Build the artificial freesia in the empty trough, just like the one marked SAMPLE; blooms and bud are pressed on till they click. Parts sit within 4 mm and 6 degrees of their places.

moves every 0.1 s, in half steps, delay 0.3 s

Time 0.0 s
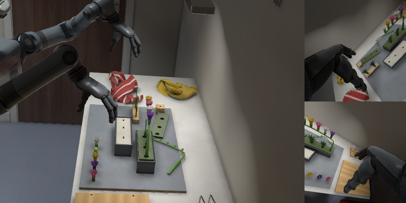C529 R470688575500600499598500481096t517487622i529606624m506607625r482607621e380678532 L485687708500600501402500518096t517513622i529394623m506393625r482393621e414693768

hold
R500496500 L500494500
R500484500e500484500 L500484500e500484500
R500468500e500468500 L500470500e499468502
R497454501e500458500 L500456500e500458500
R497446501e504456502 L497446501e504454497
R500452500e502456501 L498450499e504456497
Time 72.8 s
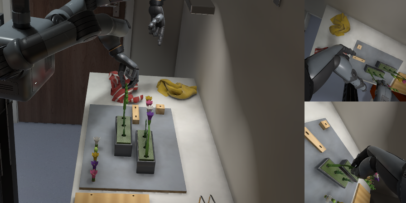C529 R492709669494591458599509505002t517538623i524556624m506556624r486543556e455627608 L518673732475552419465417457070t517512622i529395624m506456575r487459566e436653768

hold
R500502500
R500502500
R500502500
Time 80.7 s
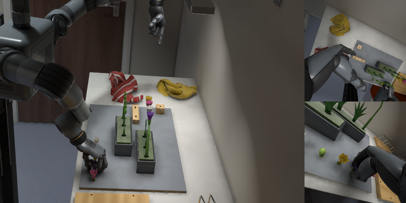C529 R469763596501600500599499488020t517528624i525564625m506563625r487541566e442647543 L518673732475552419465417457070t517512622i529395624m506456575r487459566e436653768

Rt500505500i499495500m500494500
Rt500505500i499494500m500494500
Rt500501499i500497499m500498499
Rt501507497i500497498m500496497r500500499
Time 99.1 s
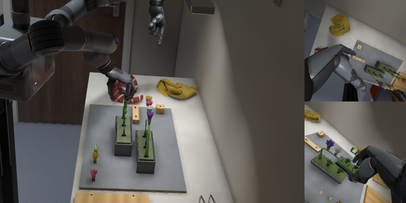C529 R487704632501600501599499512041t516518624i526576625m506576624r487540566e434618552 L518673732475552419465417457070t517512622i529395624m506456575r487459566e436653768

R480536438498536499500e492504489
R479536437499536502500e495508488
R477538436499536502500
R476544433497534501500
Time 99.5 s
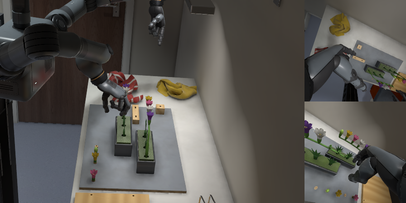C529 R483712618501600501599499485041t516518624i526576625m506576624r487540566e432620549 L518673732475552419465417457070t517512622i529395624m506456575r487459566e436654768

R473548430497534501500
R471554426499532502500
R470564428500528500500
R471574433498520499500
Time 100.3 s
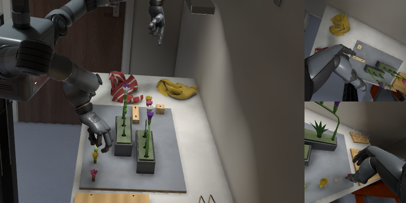C529 R472734589501600500581499442041t516518624i526576625m506576624r487540566e429630539 L518673732475552419465417457070t517512622i529395624m506456575r487459566e436653768

R497538496
R500520500
hold
hold
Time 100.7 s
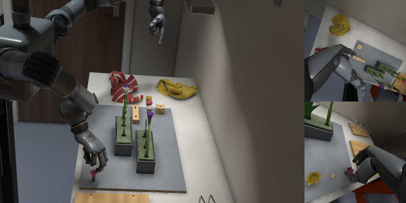C529 R469749583500600499580500440041t516518624i526576625m506576624r487540566e435638539 L518673732475552419465417457070t517512622i529395624m506456575r487459566e436653768

R500514500
R501530498501500498500t500504500i500497500m500498501
R501540498t500506500i500495500m500496501
R500540500t500506500i500495500m500495500
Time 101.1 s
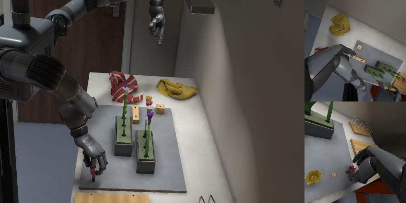C529 R469752583500600499580499440041t516518624i526576625m506576624r487540566e437639540 L518673732475552419465417457070t517512622i529395624m506456575r487459566e436653768

R500534500t500505500i499495500m500494500
R500524500t500505500i500495500m500494500
R500514500t500505500i499495500m500495500
Rt500505500i499495500m500494500
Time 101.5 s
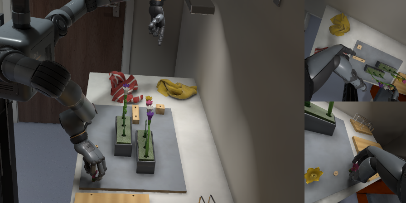C529 R470760582501600499580499440032t517523624i526571625m506572625r487540566e440645541 L518673732475552419465417457070t517512622i529395624m506456575r487459566e436653768

Rt500505500i499494500m500494500
Rt500505500i499494500m500494500
Rt500505500i499494500m500494500
Rt500506500i499494500m500494500
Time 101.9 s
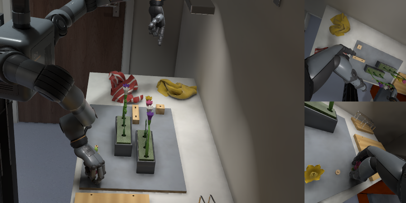C529 R470763582501600499580499440020t517529624i525565625m506565625r487540566e442648542 L518673732475552419465417457070t517512622i529395624m506456575r487459566e436653768

Rt500506500i499494500m500494500
Rt500501499i499493499
Rt501507498i500496499m500497498
Rt502514495i500495497m500495496r500500497
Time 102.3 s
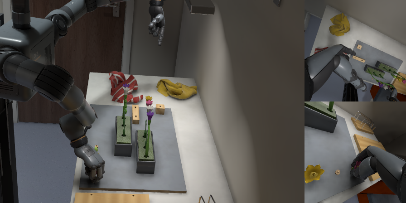C529 R470763582501600499580499440007t517535624i524558625m506557625r487540566e442648542 L518673732475552419465417457070t517512622i529395624m506456575r487459566e436653768

R499498502t502519494i500494497m500493496
R499482502t502517494i499493497r500500497
R501460503i499492497m500492496r500500497
R502434510r500500497
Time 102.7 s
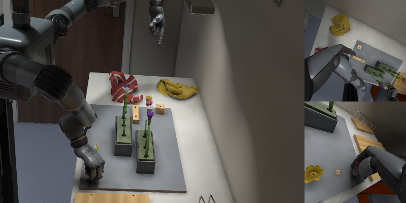C529 R470763582501600499580499440003t517536624i524555625m506555625r487540566e442648542 L518673732475552419465417457070t517512622i529395624m506456575r487459566e436653768

R505416521r500500497
R508410538
R511410553i499491497r500501497e491446518
R514416564502500501500e504452531
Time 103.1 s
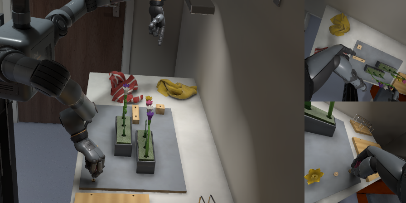C529 R470755583501600499580499440001t517538623i524556625m506555624r487540561e439642541 L518673732475552419465417457070t517512622i529395624m506456575r487459566e436653768

R517422572
R519424577i499492497r500501499
R519428580
R526434581
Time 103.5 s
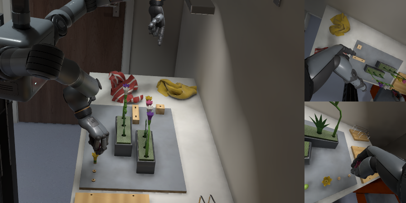C529 R472736594501600500580499439000t517539623i524555625m506555624r487541558e436631544 L518673732475552419465417457070t517512622i529395624m506456575r487459566e436654768

R529436583
R533440585503500499500
R536446586
R540452588e526486567
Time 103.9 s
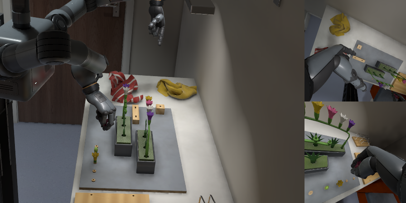C529 R477720611501600500580499439000t517539623i524555624m506555624r487542557e441624554 L518673732475552419465417457070t517512622i529395624m506456575r487459566e436653768

R543458587e526490572
R541470582e526500567
R538484574e524506562
R526506550
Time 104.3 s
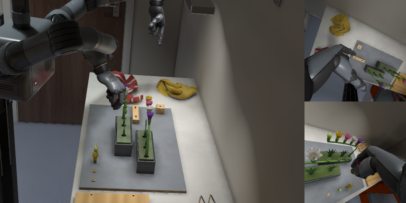C529 R485708630501600501580500439000t517539623i524555624m506555624r487542557e447621568 L518673732475552419465417457070t517512622i529395624m506456575r487459566e436653768

R514522525
R505520507t501512496i500494498m500494497r500501499
Rt501510497i500495498m500495498
hold
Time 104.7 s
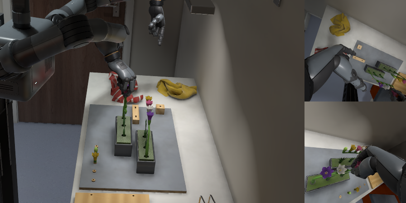C529 R493705645501600500580500439000t517539623i524555624m506555624r487542557e452622581 L518674733475552419465417457070t517512622i529395624m506456575r487459566e436653768

hold
R499500502
R501504503
R501508503
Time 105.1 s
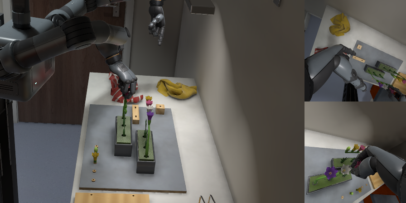C529 R493707646501600501580500439001t517538623i524555624m506556625r486543556e453623583 L518673732475552419465417457070t517512622i529395624m506456575r487459566e436653768

R499508502
R498506499
R498504499
R500504500
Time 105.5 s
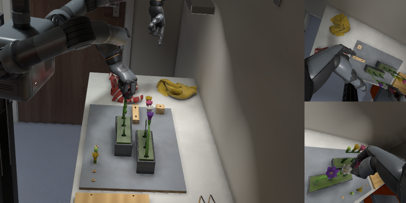C529 R493708647501600501580500439001t517538624i524555624m506556625r486543556e454624583 L518673732475552419465417457070t517512622i529395624m506456575r487459566e436653768

R500504500
R498504499
hold
hold
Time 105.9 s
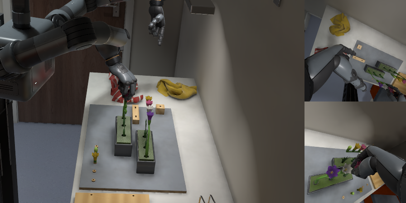C529 R493709647501600501580500439001t517538624i524555624m506556625r486543556e454624583 L518673732475552419465417457070t517512622i529395624m506456575r487459566e436653768

R500500500
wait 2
R500504500
R500508500
R500508500
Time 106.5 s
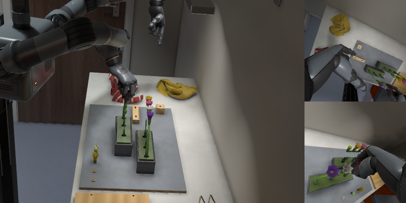C529 R493710647501600501580500439001t517538624i524555624m506556625r486543556e454624584 L518673732475552419465417457070t517512622i529395624m506456575r487459566e436653768

R500508500
R498508499
R498510499
R500512500t502512496m500493497
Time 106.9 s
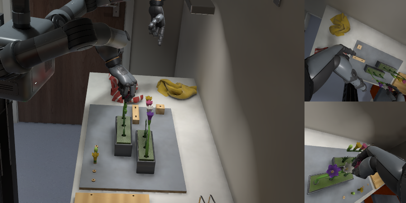C529 R493711647501600501580500439001t517538624i524555624m506556625r486543556e455625584 L518673732475552419465417457070t517512622i529395624m506456575r487459566e436653768

R500512500t502514495i499494498
R500512500t502515494i499493497m500492496
hold
hold
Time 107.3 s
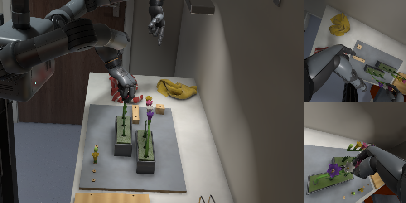C529 R493712646502600501580499439001t517538623i524555624m506556625r486543556e455625584 L518673732475552419465417457070t517512622i529395624m506456575r487459566e436653768

hold
R500508500t502514495
R499506502t501506498i500500499m500499499r500499502
R500504500t500491500i501512501m500511500r500497506
R500504500t500480501i502519501m500517501r500499506
Rt500479501i502519501m500519501r500498507
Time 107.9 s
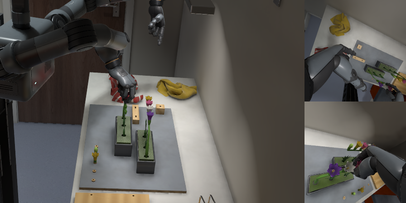C529 R493712646502600501580499439000t517539623i524554624m506555624r486543556e455626584 L518673732475552419465417457070t517512622i529395624m506456575r487459566e436653768

Rt500486500m500511500r500499505
R500498500t500495500i500504500
Rr500500502
R500494500
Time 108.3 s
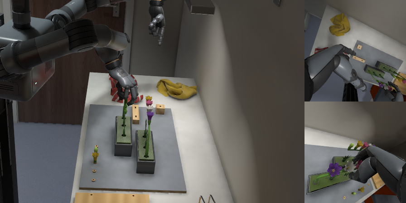C529 R493713647501600501580500439038t517520624i526574625m506574625r487540564e455626584 L518674732475552419465417457070t517512622i529395624m506456575r487459566e436653768

R500476500
R499458497
R489450486
R475456469500498500500
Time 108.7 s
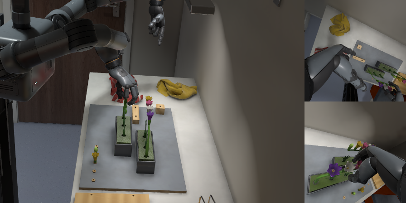C529 R493712647501600501580500439042t517517624i526576625m506576624r487540567e455626584 L518673732475552419465417457070t517512622i529395624m506456575r487459566e436653768

R460482446500494500500
R450516427500492500500
R445540420499488502500
R447548421499484502500
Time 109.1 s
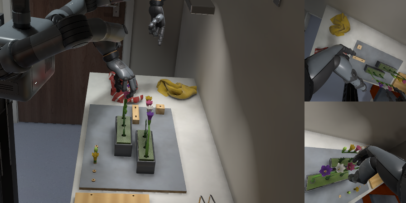C529 R490702642502600501580499440042t517517624i526576625m506576624r487540567e451621579 L518673733475552419465417457070t517512622i529395624m506456575r487459566e436653768

R450556427499482502500e470508437
R454564431497480501500
R460576439497478501500
R466584449499478502500
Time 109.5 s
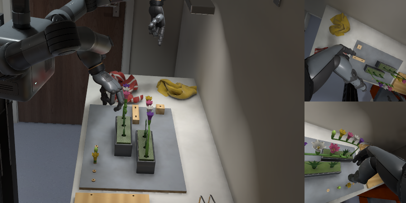C529 R478711625501600501586500449042t517517624i526576625m506576624r487540567e445621563 L518673732475552419465417457070t517512622i529395624m506456575r487459566e436653768

R474594459500482500500
R482598473498484499500
R489594486498488499500
R495582493500494500500
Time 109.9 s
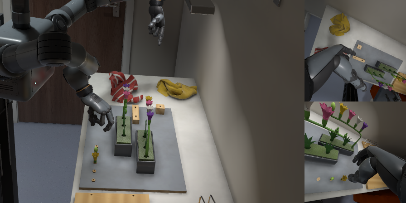C529 R470728613500600500593500463042t517517624i526576625m506576624r487540567e441626552 L518673732475552419465417457070t517512622i529395624m506456575r487459566e436653768

R497564496500496500500
R499546497e522532518
R498524499
hold
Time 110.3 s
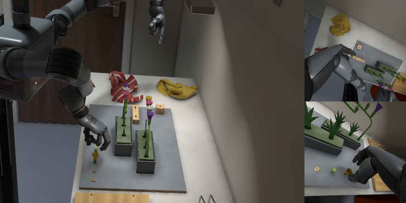C529 R468747610500600500596500471042t517517624i526576625m506576624r487540567e448638553 L518674732475552419465417457070t517512622i529395624m506456575r487459566e436653768

hold
hold
hold
R500516500
R500532500t500504500i500497500m500498500
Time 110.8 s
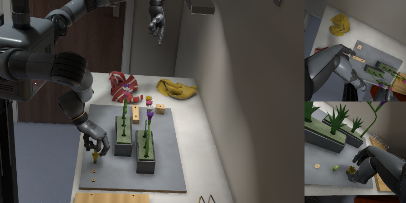C529 R468752610501600500596499471042t517517624i526576625m506576624r487540567e451642555 L518673732475552419465417457070t517512622i529395624m506456575r487459566e436653768

R500540500t500506500i499495500m500495500
R502540501i499494500
R500534500t500505500i499494500m500495500
R500526500t500504500i499494500m500495500
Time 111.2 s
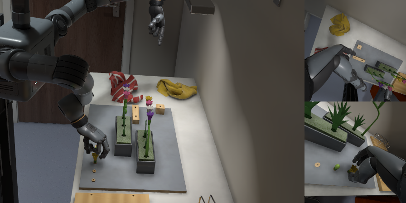C529 R468756610501600500596499471039t517519624i526574625m506575624r487540567e452645556 L518673732475552419465417457070t517512622i529395624m506456575r487459566e436654768

R498514499t500505500i499494500m500495500
Rt500505500i499494500m500495500
Rt500505500i499494500m500495500
Rt500505500i499494500m500495500
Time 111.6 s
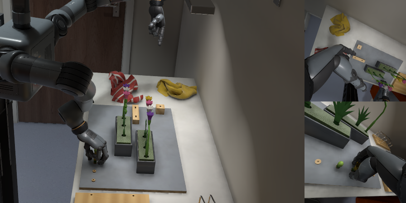C529 R469763610501600500596499471026t517525624i525566625m506568624r487540567e455651558 L518673732475552419465417457070t517512622i529395624m506456575r487459566e436653768

Rt500505500i499494500m500495500
Rt500505499i499493499m500495500
Rt500505499i499493499m500495500
Rt500505500m500495500
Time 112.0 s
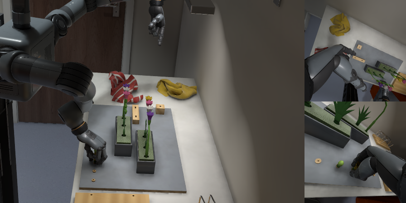C529 R468763610501600500596499471013t517531624i525559625m506562624r487540567e455651558 L518673732475552419465417457070t517512622i529395624m506456575r487459566e436653768

R500500500t500499500i500500499m500495500
Rt500502499i500498499m500499499
R500498500t501509497i500495498m500497498r500501498
R500482500t501512496i499494498m500496497r500500497
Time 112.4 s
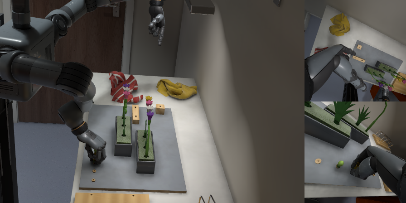C529 R468763610501600500596499471004t517535624i524554625m506557625r487540567e455651558 L518673732475552419465417457070t517512622i529395624m506456575r487459566e436654768

R500460500r500500497
R500432500r500500497
R503410504r500500497
R506398510i500494498m500495498r500500497
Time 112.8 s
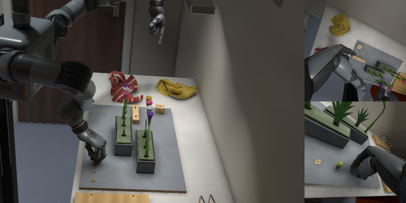C529 R469760610501600500596499471002t517536623i524553624m506556624r487540565e454650557 L518673732475552419465417457070t517512622i529395624m506456575r487459566e436654768

R511394517t501511497i499493498m500494498r500500497
R521398529t501512496m500494497r500500497
R531404541502500501500t502513496m500493497
R542418553t502514495i499493497r500501498
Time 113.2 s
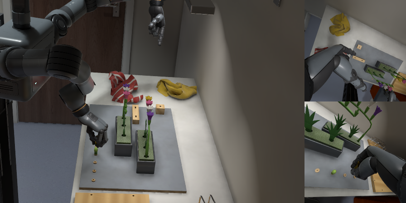C529 R469741611501600500596499471001t517537623i524552624m506556624r487540561e447636554 L518673732475552419465417457070t517512622i529395624m506456575r487459566e436654768

R553428563
R558434566
R560436563503500499500i500496499m500492496r500501499
R559440555e509484534
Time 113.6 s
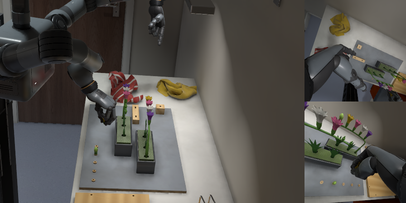C529 R477721621501600500596499471000t517538623i524550624m506556624r487541558e441624554 L518673732475552419465417457070t517512622i529395624m506456575r487459566e436654768

R554450544e510488532
R541478530t501510497i500498499r500501499e514498525
R524506519t500507498i500499500m500494497
R512514508t500509497m500493497
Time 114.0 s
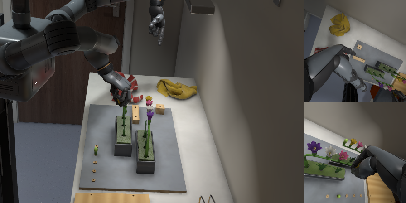C529 R489708634501600501596500471000t517539622i524548624m506556624r487542557e444621563 L518673732475552419465417457070t517512622i529395624m506456575r487459566e436654768

Rt500508497i500500499m500493497
hold
hold
hold
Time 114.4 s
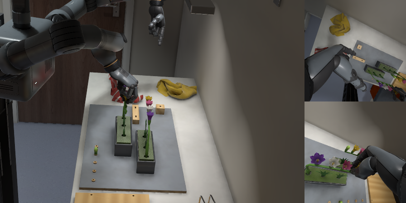C529 R494708638501600501596500471000t517538623i524548624m506557625r486543556e447621567 L518674732475552419465417457070t517512622i529395624m506456575r487459566e436653768

hold
R499502502
R496506503
R496508503
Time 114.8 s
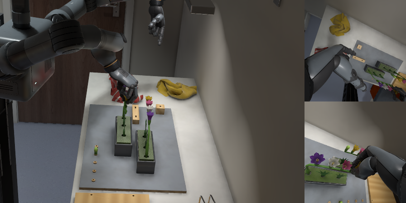C529 R494708637501600502596500471000t517538623i524549623m506557625r486543556e447621567 L518673732475552419465417457070t517512622i529395624m506456575r487459566e436653768

R497506501i500500501
R499504502
R500504500
R500504500
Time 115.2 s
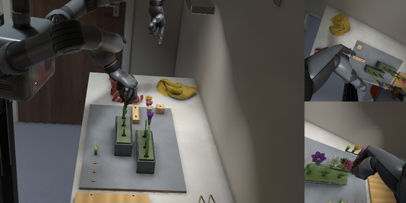C529 R494709638501600501596500471000t517538623i524549623m506557625r486543556e448622568 L518673732475552419465417457070t517512622i529395624m506456575r487459566e436653768

R498504499m500491496
R498506499t501509497m500490495
R500500500t501511497i500499500
hold
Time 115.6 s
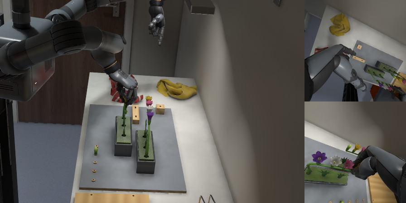C529 R494710638501600501596499471000t517538623i524549624m506557625r486543556e448622568 L518673732475552419465417457070t517512622i529395624m506456575r487459566e436653768

Rm500491496
hold
hold
hold
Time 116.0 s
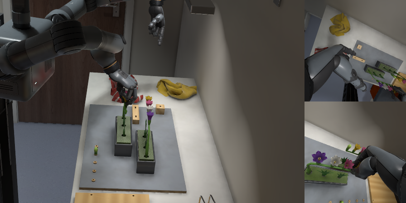C529 R494710638501600501596499471000t517538623i524548624m506557625r486543556e448622568 L518673732475552419465417457070t517512622i529395624m506456575r487459566e436653768

R500500500t501508497i500501500m500492496
R500498500
R500496500m500491495
R503496499t500508497m500490495
R503498499
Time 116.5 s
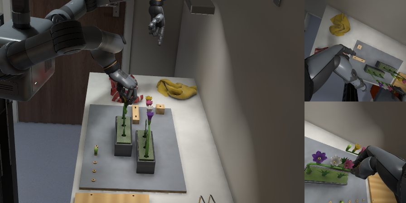C529 R494710638501600501596500471000t517538623i524549624m506557625r486543556e448622568 L518673732475552419465417457070t517512622i529395624m506456575r487459566e436653768

R502502501
R500504500
R500506500
hold
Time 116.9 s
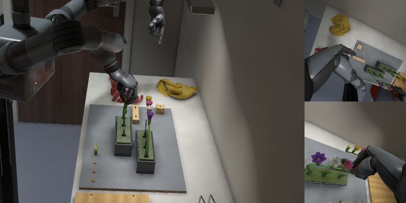C529 R494709638501600502596500471000t517538623i524549624m506557625r486543556e448622568 L518673732475552419465417457070t517512622i529395624m506456575r487459566e436653768

R500500500t501509497
Rt501511497m500490495
R500500500
hold
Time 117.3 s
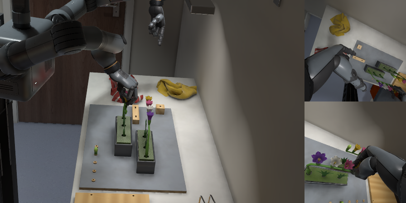C529 R494710638501600501596499471000t517538623i524549624m506557625r486543556e448622568 L518673732475552419465417457070t517512622i529395624m506456575r487459566e436653768

hold
hold
Rt500509497
R500500500t500508497i500501500m500491495
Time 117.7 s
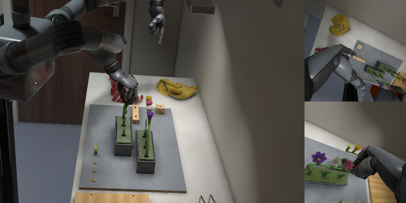C529 R494710638501600501596500471000t517538623i524549624m506557625r486543556e448622568 L518673732475552419465417457070t517512622i529395624m506456575r487459566e436653768

R500496500
hold
R498498499
hold
R498502499
R500504500
